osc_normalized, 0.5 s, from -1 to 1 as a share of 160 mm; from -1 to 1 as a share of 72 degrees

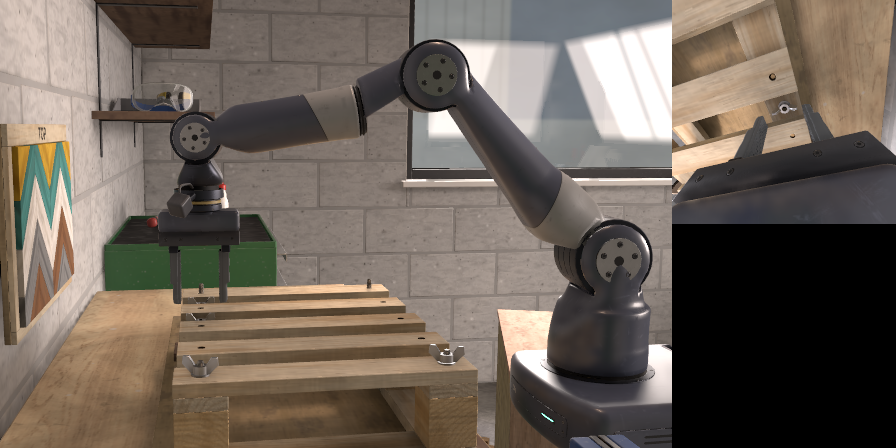R 647 -56 165, 0 0 -100, 100 0 0, 53. Base. Camera 634 1035 403, -16 -98 -13, -99 17 1

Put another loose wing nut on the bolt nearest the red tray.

[0.009, -0.007, -0.186, -0.002, -0.005, -0.025, 0.03, 0.000, 0.000, 0.000]
